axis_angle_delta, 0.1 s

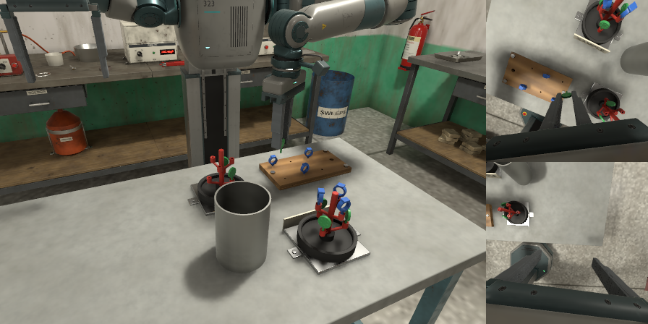R 471 -441 298, 0 0 -100, 0 -100 0, 128. L 573 6 128, 0 0 -100, 62 -79 0, 24. Base. Camera 1206 -316 480, -81 29 -51, 32 95 2

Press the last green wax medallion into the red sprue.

right position: 0.0 0.0 0.0
left position: 0.4 -5.6 1.8; rotation: -0.02 -0.02 1.00 12.0; gripper: 0.1
base: 0.0 0.0 0.0
